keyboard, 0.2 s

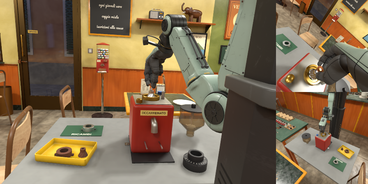R 67 127 794, -1 100 4, -26 -4 97, 19, tips 19 36 149, 31 74 150, 8 74 150, -13 51 69. Camera 418, 1 21 98, 100 -5 0

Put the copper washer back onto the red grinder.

> f7 x15
